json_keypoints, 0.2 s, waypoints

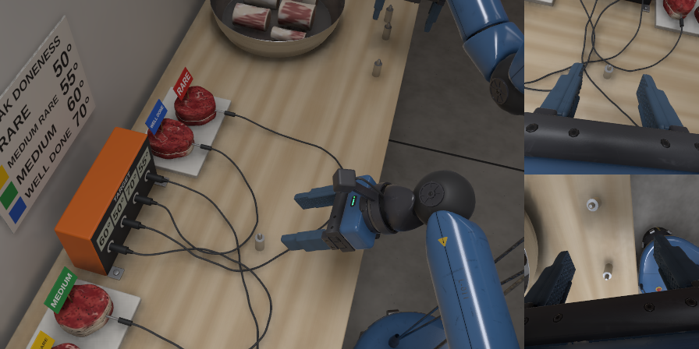R 370 -512 102, 9 -7 -99, -99 -15 -8, 94. L 384 24 113, 79 10 -60, 12 -99 0, 65. Base. Camera 259 463 848, 23 -54 -81, -92 -40 1
{"right": {"points": [359.7, -504.4, 221.1, 426.6, -504.1, 106.3, 314.2, -520.9, 97.4]}, "left": {"points": [289.0, 12.8, 185.1, 389.3, -17.7, 113.0, 379.2, 66.3, 113.1]}, "base": [0.0, 0.0, 0.000]}

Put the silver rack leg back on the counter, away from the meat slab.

{"right": {"points": [360.3, -504.7, 221.0, 427.1, -504.4, 106.1, 314.7, -521.2, 97.2]}, "left": {"points": [285.9, 12.1, 193.6, 385.7, -18.9, 121.1, 375.9, 65.2, 121.0]}, "base": [0.6, 0.0, 0.000]}
